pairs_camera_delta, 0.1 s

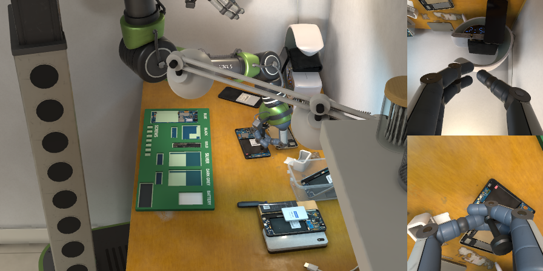R 171 27 1689, -13 73 67, -76 -51 41, 0, tips 0 4 125, 12 -1 128, -12 4 128. L 95 -357 1783, 76 57 31, 8 -55 83, 4, tips 0 11 146, 12 -10 147, -12 -10 147. Base. Camera 1054, 0 -81 -58

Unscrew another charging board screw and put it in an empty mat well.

R: position x=+3 y=-4 z=+7 rotation rx=+0.2 ry=-29.8 rz=-22.0 thumb thumb_x=+0 thumb_y=+14 thumb_z=-13 index index_x=+0 index_y=-14 index_z=-10 middle middle_x=+0 middle_y=-11 middle_z=-7 | L: position x=+0 y=+0 z=+0 grip=+1 thumb thumb_x=+0 thumb_y=+1 thumb_z=+0 index index_x=+0 index_y=+0 index_z=+0 middle middle_x=+0 middle_y=+0 middle_z=+0 | base forward=+0 left=+0 turn_left=+0.0
